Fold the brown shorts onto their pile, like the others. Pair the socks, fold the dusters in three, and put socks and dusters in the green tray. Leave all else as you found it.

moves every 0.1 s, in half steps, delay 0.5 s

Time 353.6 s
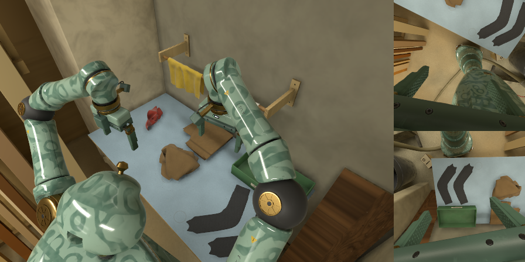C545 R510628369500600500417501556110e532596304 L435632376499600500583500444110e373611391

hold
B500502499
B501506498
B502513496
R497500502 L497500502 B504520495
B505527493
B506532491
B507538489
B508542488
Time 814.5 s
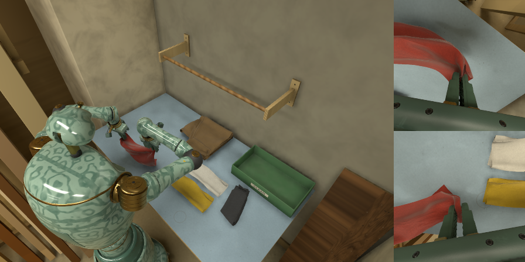C545 R433750466507599513589500454011e488713419 L385750491507599513411500546004e310703496

R522546537 L520546538
R522542537504500499500 L520544538504500499500
R523540538 L520542538
R523538538503500498500 L521538539
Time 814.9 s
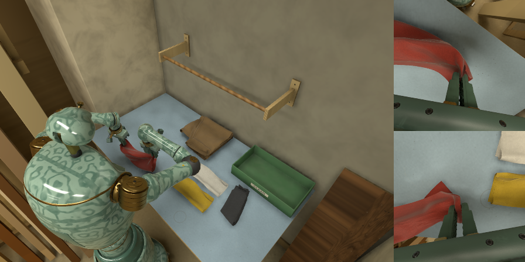C545 R432763467505599510589500454011e484725417 L383763491505599510411500546004e309712494

R522538541 L521536539
R524534543 L522532541
R524528543 L522530544
R525522544498500501500 L523524545500500500500
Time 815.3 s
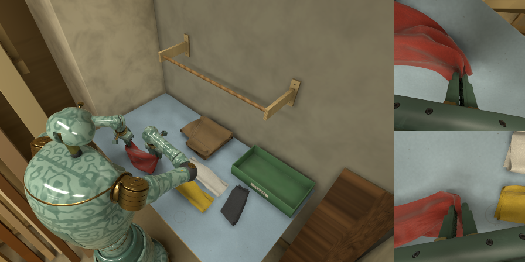C545 R435772474506599511589500454011e481731415 L387772498506599511411500546004e311717493

R523520545497500502500 L523520545496500501500
R521512539 L520512538496500501500
R517506530498500501500 L514508527
R507500515 L508502514500500500500
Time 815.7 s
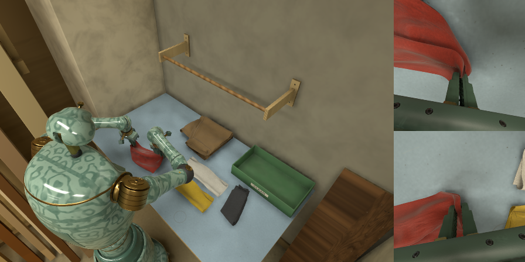C545 R440781483506599512589500454011e476735416 L392781508506599512411500546004e318722492

R501498504
hold
hold
hold
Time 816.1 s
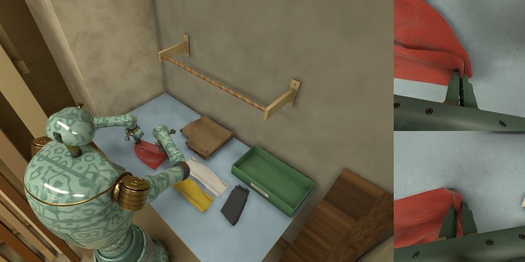C545 R445785492505599509589500454011e472733421 L397785517505599509411500546004e325724492

R511498494500500500517 L490498503500500500525
R520496489500500500519 L479496509500500500526
R523492487 L476492512
R518490488 L479490509
R514492492 L487492506
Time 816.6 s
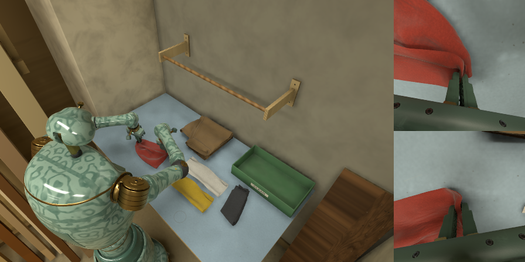C545 R446785493505599509589500454011e471733421 L397785518505599509411500546004e325724492

hold
hold
hold
hold
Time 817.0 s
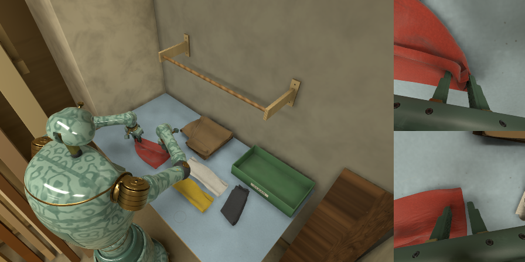C545 R449784492505599509589500454030e475733419 L394784520505599509411500546030e321723493

R500490503501508502503 L501490502500492500503
R501480504501518502506 L504478505499482498507
R502470506502528503500 L505468506499472496500
R502466509502534503504 L505466506499464496503
R502470509502538503500 L505472506500462497500
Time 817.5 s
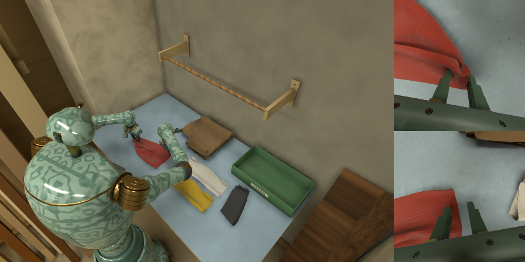C545 R451784491505599509589500454030e475733419 L392784521505599509411500546030e321722493

R502478509501538502500 L507478505498462497500
R499488508500538503500 L508486504498462497500
R495492507501538504500 L510492503498462497500
R495494507501538504500 L508496501499462498500
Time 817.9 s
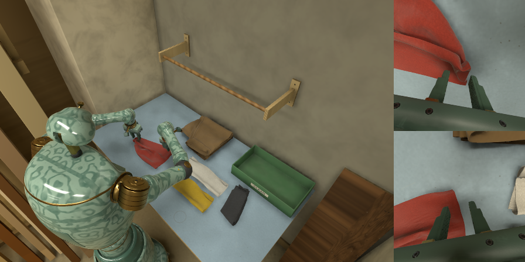C545 R451779492504599509581502441040e476730420 L393779522505599509405502532040e321720494

R495496507500538503503e486500508 L510496500497462500503
R493496508500538503500 L512496498496462498500
R493496508501538504500 L512496498498462497500
R493496508501538504500 L512498498498462497500
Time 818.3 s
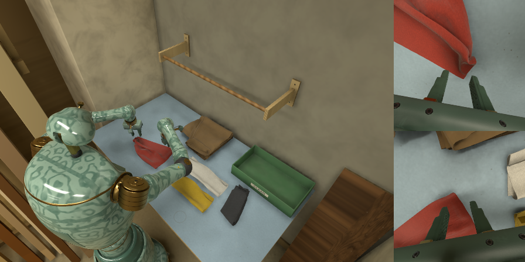C545 R451775494505600509564504423040e475728422 L394775523505599509400504507040e323718495

R493498508500538503500 L509498498498462497500
R493498508500538503500 L509498498499462498500
R495500507500536503500 L506498498499464498500
R495502507501536502500 L506500498499464498503
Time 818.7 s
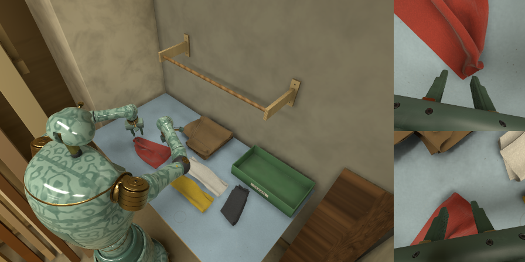C545 R450775496504600507540505408043e473728424 L397774523503600508402505479043e326717495

R495504507501538502500 L503504498498462497500
R495506507501538502500 L503508498498462497500
R497508505500538503503 L502510499499462498500
R497512505501538504500 L503512498499462498500
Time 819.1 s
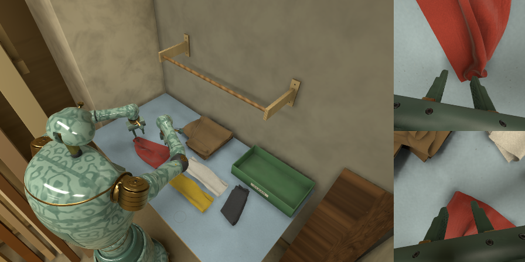C545 R449774498504600506512506401043e471727426 L399774523503600507413506452043e328716495

R497514505502536503500 L503512498499464498500
R497512502501530502500 L502512499497470500500
R497508502500522500500 L502508499499478498500
hold
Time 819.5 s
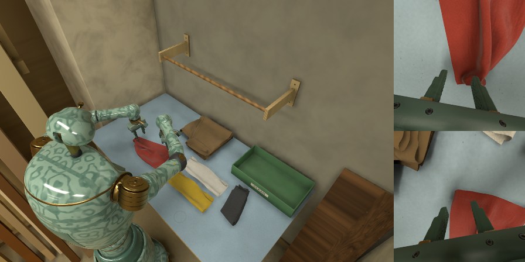C545 R448775499504600505484506402043e469726427 L400775523503600506429506429046e330716495

R500500500500502500500 L499500498500498500500
hold
hold
R497506500498500501500 L497506502498500501500
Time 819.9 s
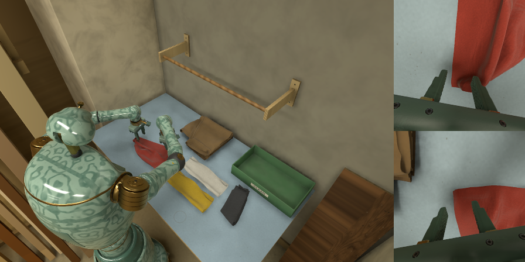C545 R447778500503600505459506409046e467727428 L400778523502600505450505413046e331716495

R496512501497500502500 L494514505497500502500
R494520502495500504500 L491522505495500504500
R494526502494500502500 L491526505494500502500
R497530500496500501500 L494528502496500501500
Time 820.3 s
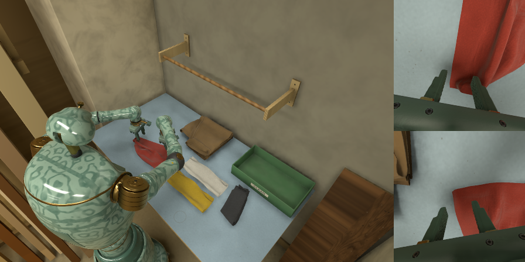C545 R447779501503600505454505411046e466727428 L401779522503600505454505411046e331717495

R499528498498500501500 L497528500498500501500
R500522497 L499522498
R499516498500500500500 L499518498
R497508500 L498510501500500500497
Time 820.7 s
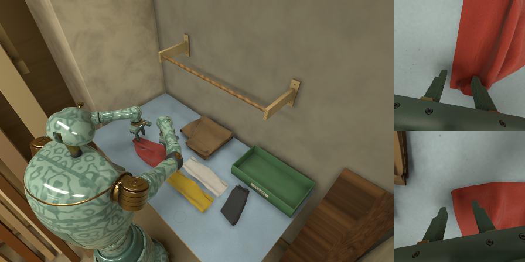C545 R446781501501600503454503411046e464727429 L400781524501600502454503411046e332718495

hold
R500504500
hold
hold
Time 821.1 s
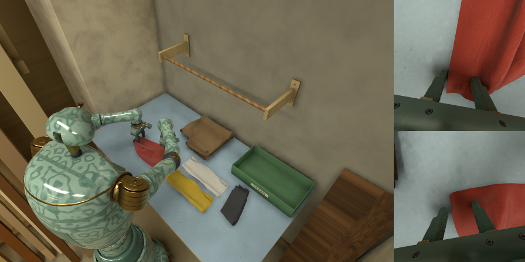C545 R446788501500600500454500411046e461728430 L399787524500600500454500411046e334721493

hold
R499504498500500500493 L499506498502500499496
R498504497500500500488 L498506497502500499490
R499504496 L498506497
R499504496500500500495 L498506497503500500496
R498504494 L496506495
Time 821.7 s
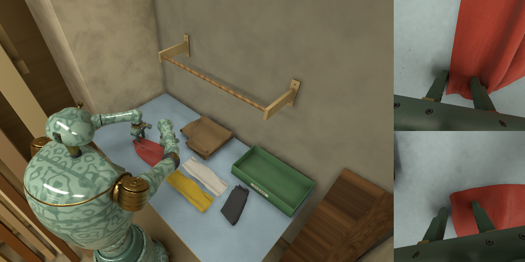C545 R446788501500600500454500411046e460728430 L399788524500600499454499411043e334721493

R498504494500500500495 L496506495500500500495
R497504492 L495506494500500500500
R498504494500500500495 L495506494502500499495
R498504494 L495506494
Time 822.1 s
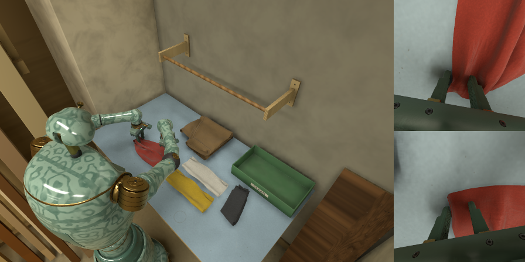C545 R445788500500600500454500411034e461728430 L399787523500600499454499411033e334721493

R498504494500500500495 L496506495500500500495
R497504492 L496506495
R499504493500500500496 L496506495501500502496
R499504493 L495506494
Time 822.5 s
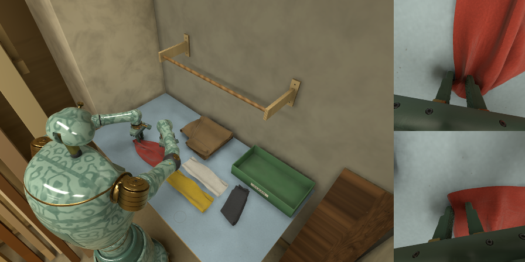C545 R445788499500600500454500411023e462729429 L398787522500600500454500411023e333721493

R498504494 L495506494500500500497
hold
R500504497 L498506497500500500505
hold
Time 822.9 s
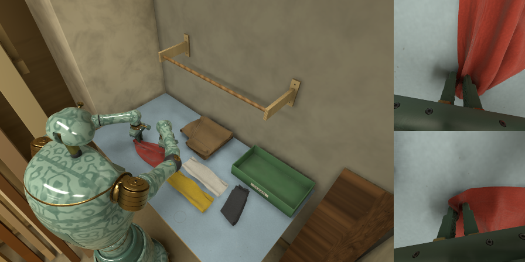C545 R444788498500600500455500411014e463730428 L398787521500600500454500411014e332721493

hold
hold
hold
R500504497500500500495 L497506500500500500495
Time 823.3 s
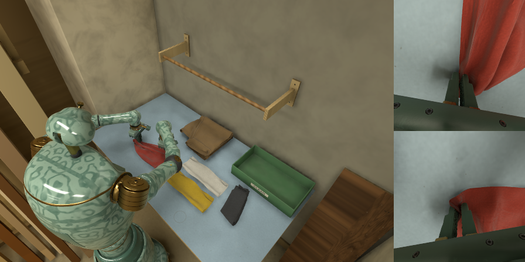C545 R444788498500600500455500411009e463730427 L397787521500600500454500411004e331721493

R500504497500500500495 L497506500500500500495
hold
hold
hold
L498506501501500502490
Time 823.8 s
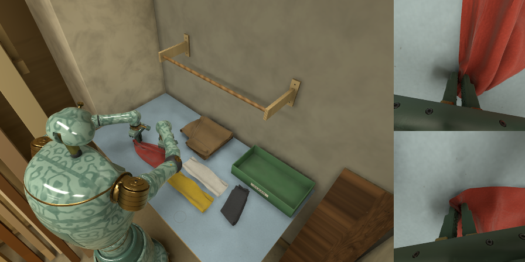C545 R443788498500600500455500411005e463730427 L397787520500600500454500411005e331721493

hold
hold
hold
hold
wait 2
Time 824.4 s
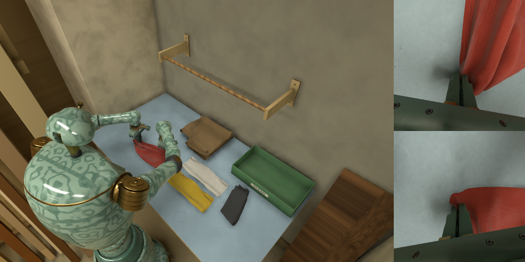C545 R443788497500600500455500411002e463731427 L397787520500600500454500411003e331721493

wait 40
R502490496500500497500 L498490497502500499500
R499472493502500496500 L496474495503500498500
R497452490505502496500 L497454492506500498500
R493438485506500498500 L496440488506500498500
R492434481506500498500 L495436484506500498500
R491436482505500496500 L495436484505500496500
R489438480503500498500 L492438481505500496500
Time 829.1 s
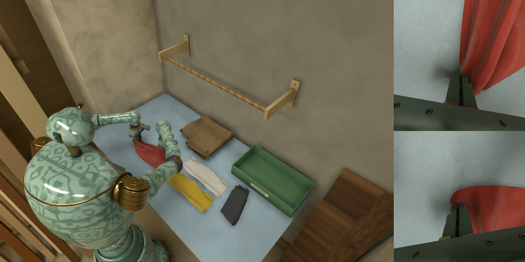C545 R443787497501600501455501411002e464731427 L397786520500600501454501411003e330721494

R488438479504500499500 L488438479505500496500
R487438474506500498500 L488438476506500498500
R487438474505500496500 L487438474504500499500
R486438476503500498500 L486440473504500499500
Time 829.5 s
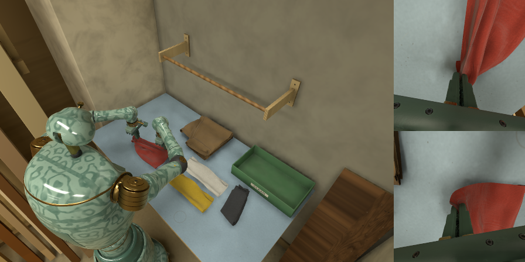C545 R442772493503600506454507411002e471728425 L396772517503600506454506411003e324714496

R484440474503500498500 L486440473503500498500
R484440474503500498500 L486440473503500498500
R485438471503500500500 L486440473503500498500
R485438471503500500500 L486440473503500498500
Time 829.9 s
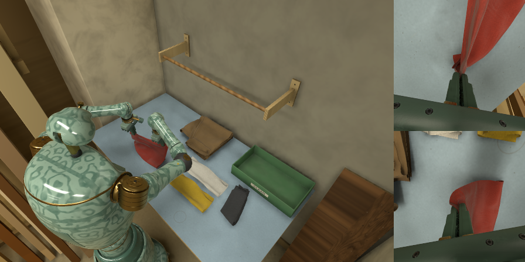C545 R440761489505599510455511412002e476724424 L394761513505599509455510412003e320709497

R485438471502500499500 L488440472
R483440472502500499500 L486440470503500500500
R483440472e508446504 L486440470
R483440470502500499500e507446502 L485442471502500499500
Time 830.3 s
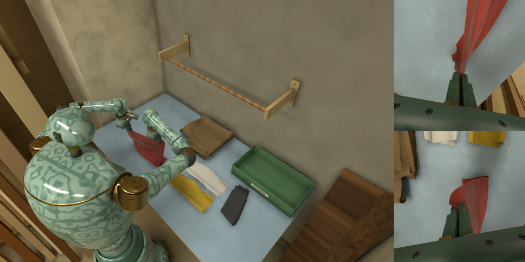C545 R437748483507599513455514412002e481715425 L391748507506599512455514412003e315701498

R483442470e506446501 L485442471502500499500
R482442468502500499500 L483442470502500499500
R482442468503500500500 L484444467503500498500
R482442468504500499500 L484444467503500498500
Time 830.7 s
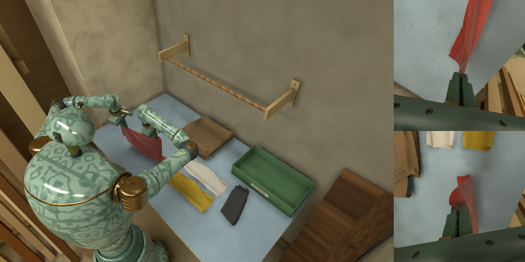C545 R433734477507599515455517412002e485700426 L387734500507599515455517412003e311690497

R482446468 L484446467
R483456472502500499500 L488454472502500499500
R489468480 L491468479
R494482489 L494484489
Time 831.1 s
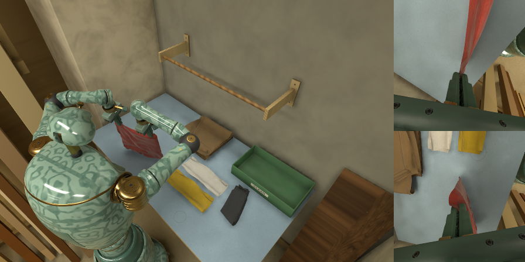C545 R430723471509598516455518413002e485691425 L384723495508598516455518412003e309683497

hold
hold
hold
hold
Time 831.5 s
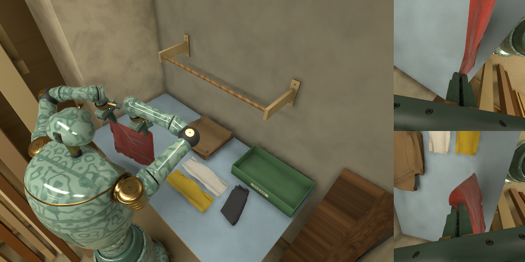C545 R427713465510598519455521413002e486679424 L381713488510598518455521413003e307674494

hold
hold
hold
hold
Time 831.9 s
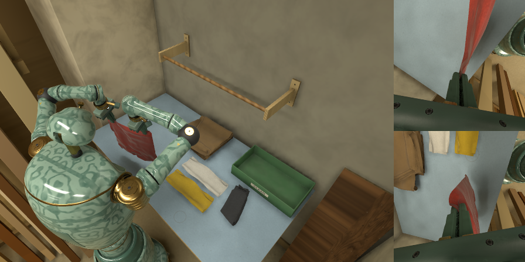C545 R427712464509598518455521413002e485676424 L380712488509598518455520413003e306673494

hold
hold
hold
hold
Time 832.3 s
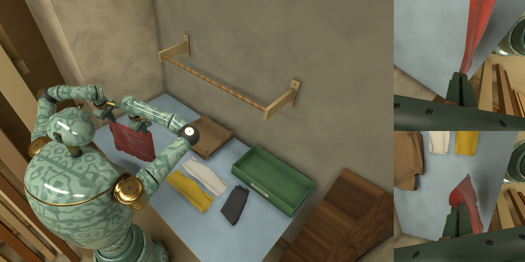C545 R427712464509598518455521413002e485676424 L381712488509598518455520413003e306673494

hold
L500498500503500500500
hold
hold
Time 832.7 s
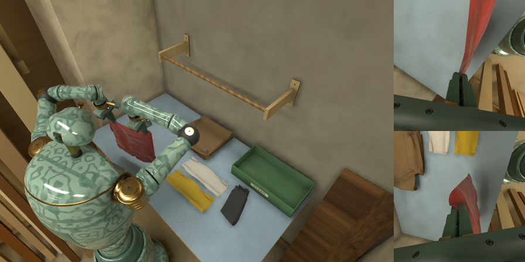C545 R427712464509598518455521413002e485676424 L381712488509598518455520413003e306673494

hold
hold
hold
hold
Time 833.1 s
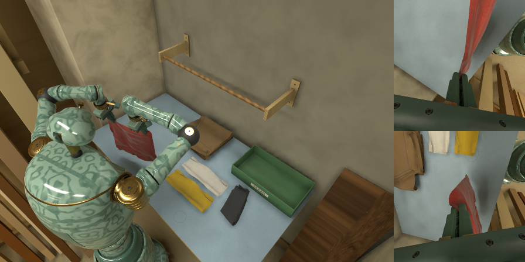C545 R427712464509598518455521413002e485676424 L381712488509598519455521413003e306673494

hold
hold
hold
hold
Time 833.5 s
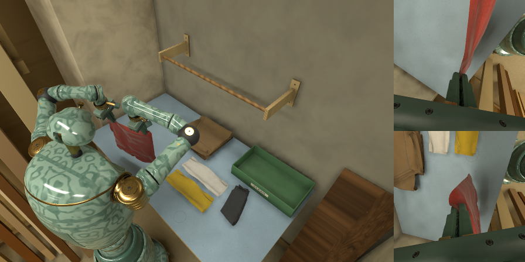C545 R427712464509598518455521413002e485676424 L381712488509598519455521413003e306673494

hold
hold
hold
hold
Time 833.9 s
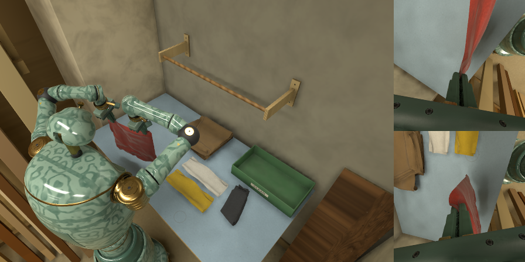C545 R427712464509598518455521413002e485676424 L381712488509598519455521413003e306673494

hold
R498500494500502500500 L498500494
R495502491500506500500 L496502488497500500500
R492504486500508503500e498502501 L493504485
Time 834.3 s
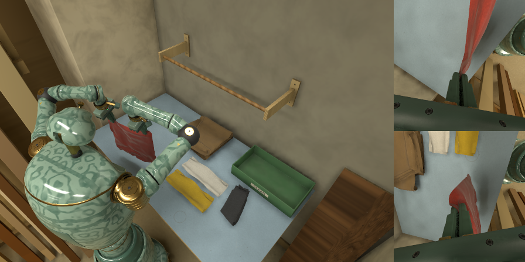C545 R427712464509598518455521413002e485676424 L381712488509598519455521413003e306673494

R491504482498510504500e500502500 L491504482498500501500
R491504482498512504500 L491504482497500502500
R491504482498512504500 L491504482
R491504482498512504500 L491506482497500502500
R489504480497512502500 L489506480
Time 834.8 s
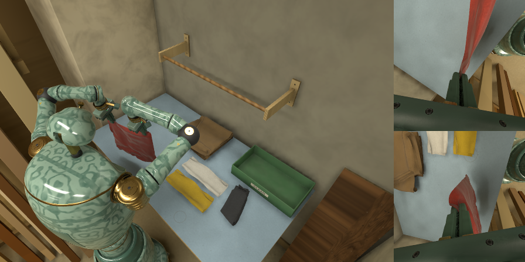C545 R426712463510598518453520414002e485676423 L380712486509598518455520413003e306673494

R491504482498510501500 L489504480497500500500
R489506480498510504500 L491504482497500500500e497506500
R489506480498512504500 L491504482497500502500e500508503
R491506482498512504500 L492506481497500502500e503502500
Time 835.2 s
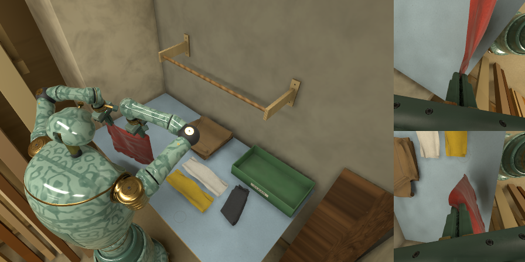C545 R424713459508598516445518418002e485676423 L378713483508598516455518413003e305672493

R492502486498510501500 L493504485
R494502489498506501500 L494502489
hold
R500500497
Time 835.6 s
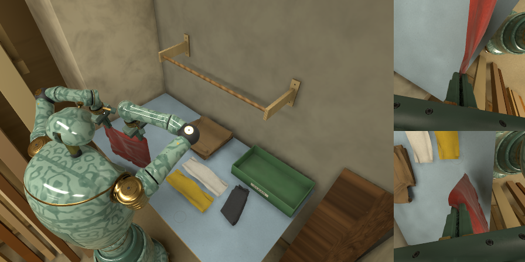C545 R422715455507599514438515423002e485674423 L376714479507599514455516412003e304672493

L502498499
hold
hold
hold
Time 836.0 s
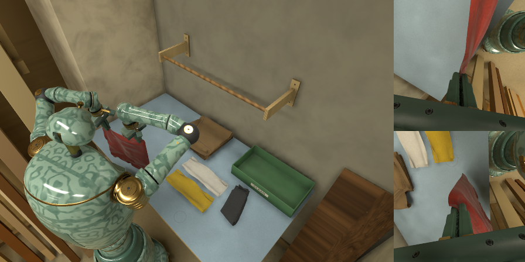C545 R421715452507599512433514427002e485673423 L375715476506599513455514412003e304673493

hold
R503506508500502500500 L503506508
R508514517503502500500 L508514517
R516522526504502499500 L513522526502500499500
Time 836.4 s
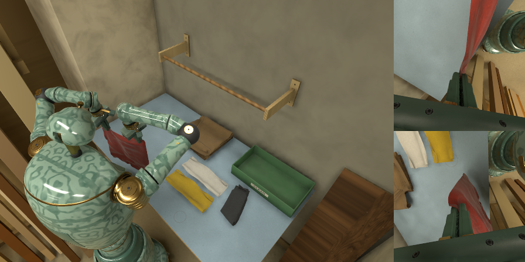C545 R421715452507599512434514427002e485673422 L375715476506599513455514412003e304673493

R518526532503502498500 L516526533506500498500
R520526535505502496500e502536506 L519526536508500497500
R519526536508502497500 L519526536508500497500
R519526536509500495500 L519526536509500495500
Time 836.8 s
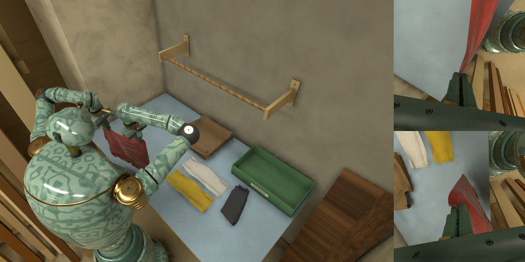C545 R421716453507599512433514427002e485673423 L375716477506599513455514412003e304673493

R520528535509500495500 L519526536509500495500
R520528535508500497500 L519528536508500497500
R520528535508500497500 L519528536508500497500
R520528535508500497500e501542502 L517528535509500495500
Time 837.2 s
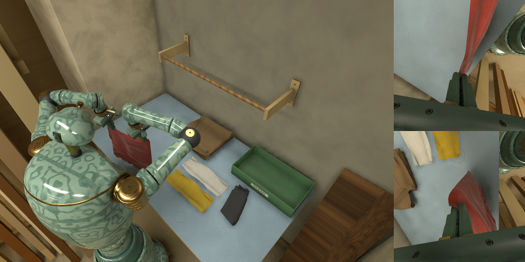C545 R425722461508598515432517428002e486680423 L379722484508598516455518412003e305678495

R519530533509500495500e497544502 L516528533509500495500
R518530532509500495500e494542502 L516530533508500497500
R518530532508500494500 L517530535508500497500
R519530533506500495500 L518530532509500495500
